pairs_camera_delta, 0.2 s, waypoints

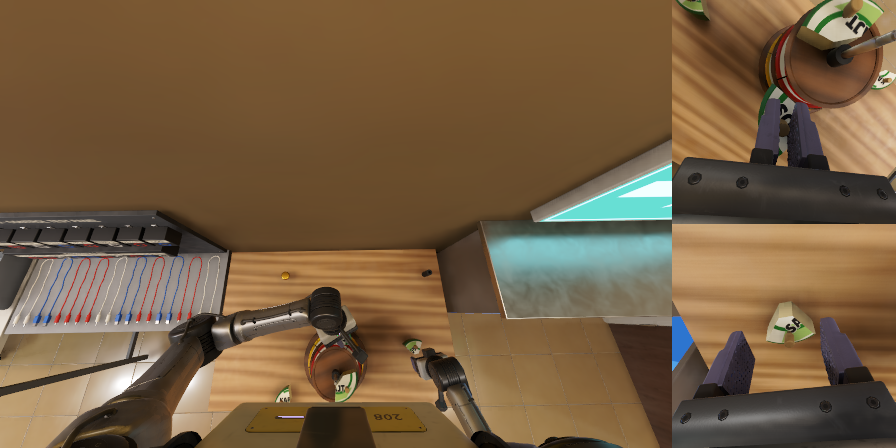R 310 482 788, 0 36 93, -98 19 -7, 64. L 18 320 632, 24 72 65, -87 46 -19, 12. Base. Head 0 69. Camera 1878, 0 -36 -93

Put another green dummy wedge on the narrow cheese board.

R: position x=-1 y=+0 z=+0 | L: position x=+20 y=+37 z=-14 rotation rx=+0.5 ry=-5.1 rz=-13.0 grip=-12 | base forward=-1 left=+0 turn_left=+0.0 | head pan=-0.1 tilt=+0.0
